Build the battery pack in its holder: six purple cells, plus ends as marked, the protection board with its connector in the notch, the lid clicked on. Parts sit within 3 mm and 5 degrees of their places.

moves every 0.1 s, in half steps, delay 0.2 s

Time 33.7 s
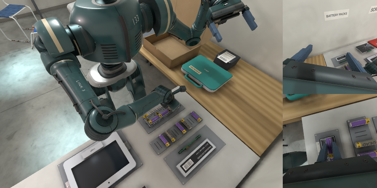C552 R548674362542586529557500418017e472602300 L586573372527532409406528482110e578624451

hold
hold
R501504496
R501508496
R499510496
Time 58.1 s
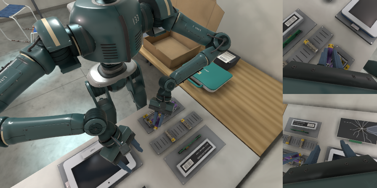C552 R496641283550582471450500413066e397583287 L521670331481583447411508545017e591600399

L475506548489546488500
L479514541491536489500e504512520
L484520533493526491500e500528525
L493522519e498532525
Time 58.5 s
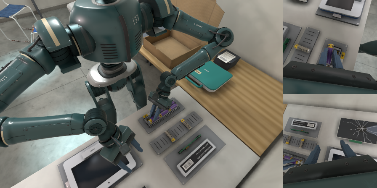C552 R496641283550582471450500413066e397583287 L516670341469581451434519572017e593597403

L498518506498504499500e497524516
hold
hold
L500500500
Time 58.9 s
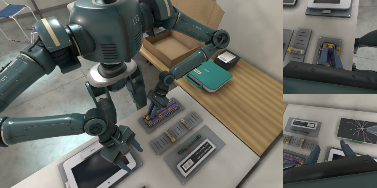C552 R496641283550582471450500413066e397583287 L514674346466581452444524579017e593602407

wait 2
L502504501
L501508503
L501510503
L499506502e497514509
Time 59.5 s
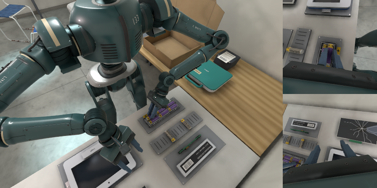C552 R496641283550582471450500413066e397583287 L514675346467581452444524579017e592603408

L500504500e498514512
L500502500500500500510e498512512
L500500500500500500506
L500500500
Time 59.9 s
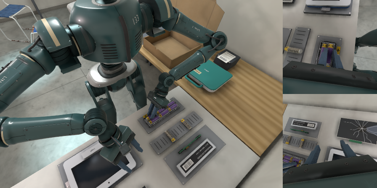C552 R496641283550582471450500413066e397583287 L514676346466581452444524579017e592605409

hold
hold
hold
L500490500
L503480499
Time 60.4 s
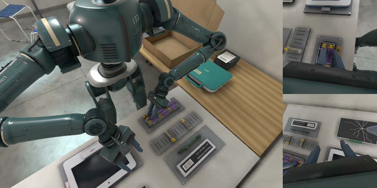C552 R496641283550582471450500413066e397583287 L514676346466581452444524579023e592606410

L511468491502500501500
L527464482505500504500
L550472465510500508500
L570486452514500509500
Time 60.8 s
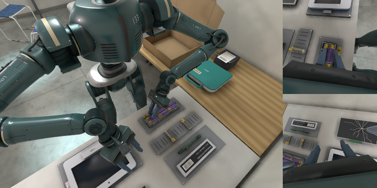C552 R496641283550582471450500413066e397583287 L515673345466581452444523579023e593603410

L578492445514502509500
L581494443514500509500e501442473
L581496443512498508500e499474485
L580498445510500508500
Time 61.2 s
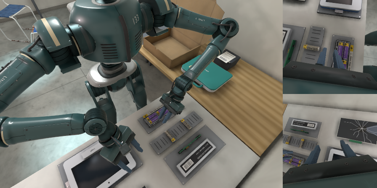C552 R496641283550582471450500413066e397583287 L528669337461583459443513581023e595589406

L583500444508502507500
L584502442508502507500
L580504445507500505500
L578504447503500503500
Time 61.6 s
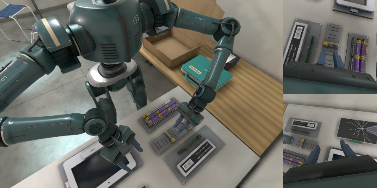C552 R496641283550582471450500413066e397583287 L548669323457583466442503582023e595587404

L564504456
L544504471500500500500
L522504486
L508500494
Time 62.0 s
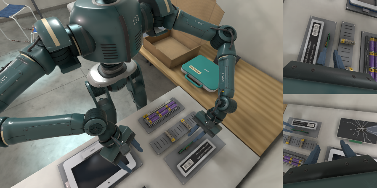C552 R496641283550582471450500413066e397583287 L562669313454583468443500582023e592593399

hold
hold
L494514498
L491528495
L487536494
